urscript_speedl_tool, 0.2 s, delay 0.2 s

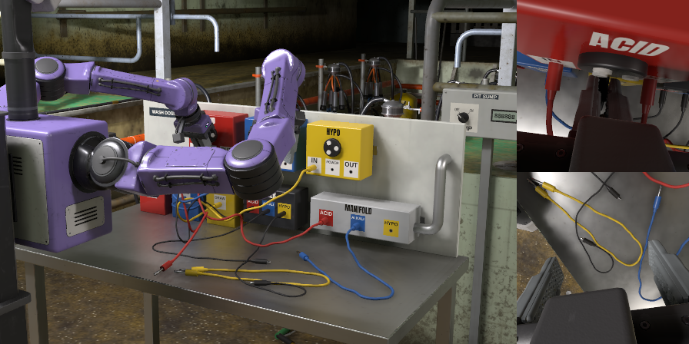R 28 334 1619, -13 98 17, 78 -1 63, 94. L -146 391 2015, 29 83 48, 85 1 -52, 11. Base. Camera 610, 0 22 98, 100 0 0

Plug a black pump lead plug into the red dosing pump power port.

speedl(in_tool([0.000, 0.000, 0.000, 0.00, 0.00, 0.00]), a=5) # right
rq_move(0) # right
speedl(in_tool([0.000, 0.000, 0.000, 0.00, 0.00, 0.00]), a=5) # left
rq_move(255) # left
set_base([0.000, 0.000, 0.00])
